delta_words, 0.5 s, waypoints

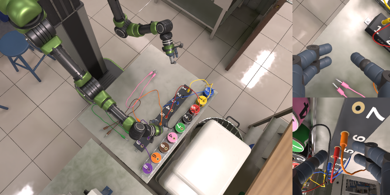R 95 1269 274, 31 85 43, -93 17 32, 39, tips 0 -30 146, 12 25 146, -12 27 146. L 193 1186 684, 40 91 -10, -10 -7 -99, 29, tips 0 24 145, 12 -23 147, -12 -22 146. Base. Camera 1369, 1 94 33, 100 -1 0

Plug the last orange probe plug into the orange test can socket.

R left 64 up 51 away 25 tipnear 26 ccw 19 tipright 2 close 3t500503500i500501500m500500500 L right 1 tipaway 0 open 1t500501500i500500500m500500500 B500500500
